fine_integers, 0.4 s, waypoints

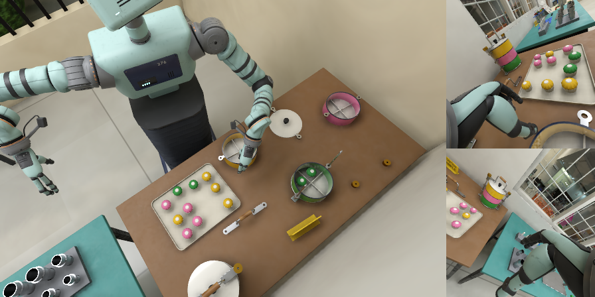R 367 -390 334, 0 0 -100, 100 0 0, 81, tips 13 -10 103, 18 89 104, 3 90 105. L 464 178 103, -11 -21 -97, -89 46 0, 30, tips 13 -10 105, 13 -69 106, 5 -37 62. Base. Camera 794 34 1020, -41 11 -90, 36 93 -6
36665,-38955,33379,22199,22224,14,8060,1261,-1034,10330,1784,8898,10428,339,8962,10529,46405,17790,10300,15228,-25039,1828,3019,1272,-984,10460,1288,-6872,10566,549,-3652,6248,0,0,0

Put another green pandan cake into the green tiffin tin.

36669,-38994,33326,22204,22233,22,8060,1258,-1031,10331,1785,8896,10429,337,8960,10529,44259,1523,8510,13998,-23837,3006,3036,1249,-1014,10456,1294,-6815,10568,551,-3650,6173,-10,13,1
